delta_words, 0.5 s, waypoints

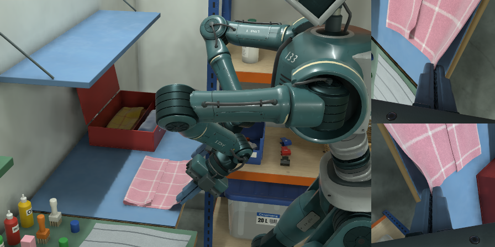R 34 764 1403, -64 74 22, -71 -67 22, 2. L -9 763 1161, -68 73 1, 73 68 -5, 2. Base. Camera 799, 0 42 91, 100 0 0

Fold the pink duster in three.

R left 23 up 25 away 5 tipnear 3 ccw 2 tipright 17 close 1 L left 24 up 25 away 5 tipnear 2 cw 2 tipright 17 close 2 B500500500
